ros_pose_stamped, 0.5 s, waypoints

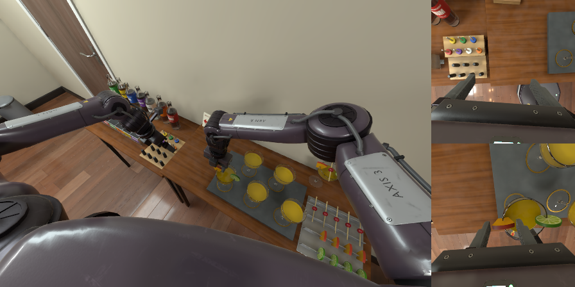R 450 87 175, 0 0 -100, -30 -95 0, 51. L 475 343 241, 27 -13 -96, -43 -90 0, 110. Base. Camera 129 21 818, 56 13 -82, 23 -97 0
right_pose: {position: {x: 0.4498, y: 0.0870, z: 0.1753}, orientation: {x: -0.988, y: 0.152, z: 0.000, w: 0.002}}
right_gripper: {position: 0.0508}
left_pose: {position: {x: 0.4746, y: 0.3433, z: 0.2414}, orientation: {x: 0.965, y: -0.216, z: 0.145, w: 0.035}}
left_gripper: {position: 0.1100}
base: {forward: 0.0000, left: 0.0000, turn_left: 0.000}

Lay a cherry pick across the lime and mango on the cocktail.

right_pose: {position: {x: 0.4525, y: 0.0386, z: 0.2162}, orientation: {x: -0.959, y: 0.282, z: -0.002, w: 0.001}}
right_gripper: {position: 0.0462}
left_pose: {position: {x: 0.4732, y: 0.3426, z: 0.2426}, orientation: {x: 0.965, y: -0.216, z: 0.146, w: 0.034}}
left_gripper: {position: 0.1090}
base: {forward: -0.0001, left: 0.0007, turn_left: 0.000}
